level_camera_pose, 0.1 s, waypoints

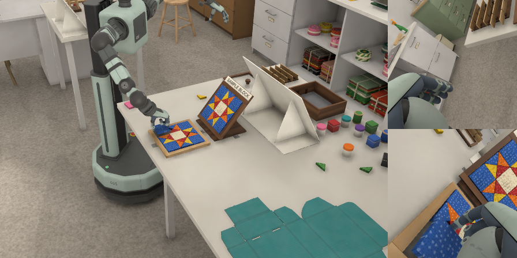R -141 1034 1490, 0 100 1, 89 0 45, 35, tips 13 6 105, 13 71 105, 6 37 56, -8 35 50. L 145 878 2362, -1 100 1, -99 -1 16, 81, tips 13 10 103, 18 -89 104, 3 -89 105, -11 -90 102. Base. Camera 1929, 0 57 82, 100 0 0
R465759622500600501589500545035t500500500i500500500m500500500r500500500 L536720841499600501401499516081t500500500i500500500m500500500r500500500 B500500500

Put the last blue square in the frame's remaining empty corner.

R465761623500600501590500544021t500506500i500494500 L536720841500600501401500517081 B499500500
